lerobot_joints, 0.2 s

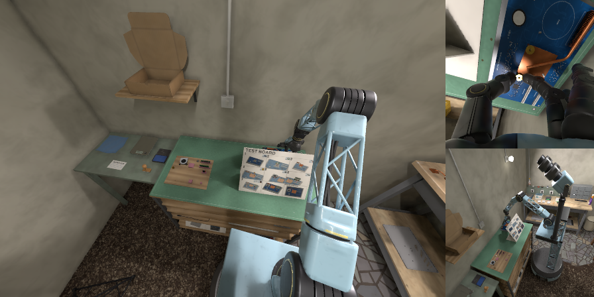R joints 3 54 -2 86 3 40 -30, 817 -64 885, 0 1 -100, 92 39 0, 11, tips 0 -19 176, 30 108 170, 0 15 178, -30 108 170. Torso joints 592. Base. Head 15 48. Camera 17 224 1741, 65 17 -74, 26 -97 0
{"j1.pos": 3.4, "j2.pos": 54.3, "j3.pos": -2.3, "j4.pos": 85.8, "j5.pos": 3.4, "j6.pos": 39.9, "j7.pos": -30.0, "grip.pos": 7, "thumb_x.pos": 0.0, "thumb_y.pos": -19.5, "thumb_z.pos": 175.6, "index_x.pos": 30.3, "index_y.pos": 107.6, "index_z.pos": 170.0, "middle_x.pos": 0.0, "middle_y.pos": 15.2, "middle_z.pos": 177.9, "ring_x.pos": -30.3, "ring_y.pos": 107.6, "ring_z.pos": 170.0, "t1.pos": 591.6, "forward.pos": 0.0, "left.pos": 0.0, "turn_left.pos": 0.0, "pan.pos": 14.9, "tilt.pos": 47.9}

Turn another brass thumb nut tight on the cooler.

{"j1.pos": -0.7, "j2.pos": 54.8, "j3.pos": -8.7, "j4.pos": 85.5, "j5.pos": 11.3, "j6.pos": 40.6, "j7.pos": -8.3, "grip.pos": 0, "thumb_x.pos": 0.0, "thumb_y.pos": -15.7, "thumb_z.pos": 174.4, "index_x.pos": 30.3, "index_y.pos": 107.4, "index_z.pos": 170.2, "middle_x.pos": 0.0, "middle_y.pos": 9.3, "middle_z.pos": 175.6, "ring_x.pos": -30.3, "ring_y.pos": 108.1, "ring_z.pos": 169.8, "t1.pos": 591.6, "forward.pos": 0.0, "left.pos": 0.0, "turn_left.pos": 0.0, "pan.pos": 14.9, "tilt.pos": 47.9}
